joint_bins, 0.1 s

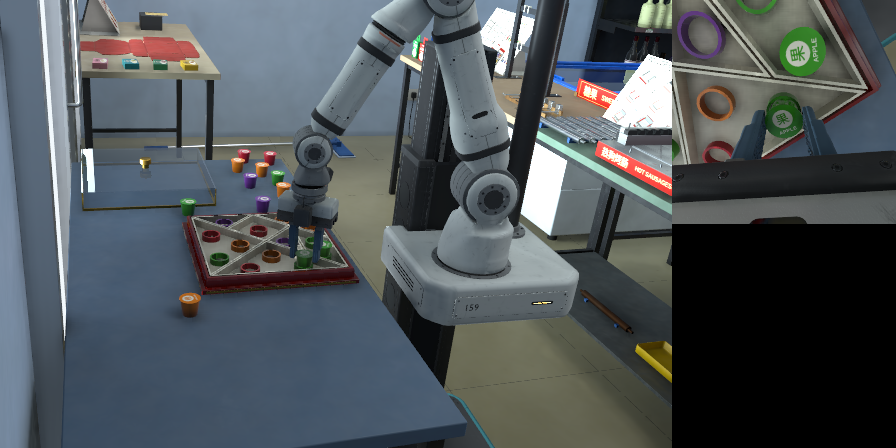R joints 98 15 136 -1 29 113, 12 -345 832, 0 1 -100, 51 86 1, 37. Torso joints 415. Base. Camera 1273 -683 1478, -87 27 -40, 26 96 9

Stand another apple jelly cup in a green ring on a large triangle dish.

128 128 128 128 128 128 71 128 128 128 128
